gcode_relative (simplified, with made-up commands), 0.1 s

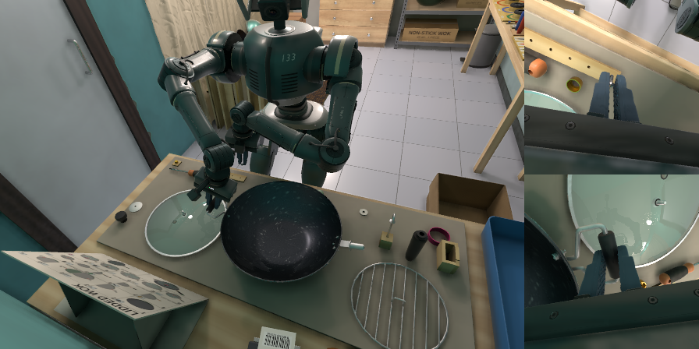R 529 -47 110, 0 -32 -95, 1 -95 32, 17. L 303 -63 84, 0 -16 -99, -18 97 -16, 7. Base. Camera 951 367 748, -63 -35 -69, -39 91 -10

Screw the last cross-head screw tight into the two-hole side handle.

T1 G91 G1 X0.0 Y0.0 Z0.0 A0.0 B0.0 C0.0 S0.2
T2 G91 G1 X-1.2 Y2.2 Z5.1 A-1.8 B2.1 C8.8 S7.0
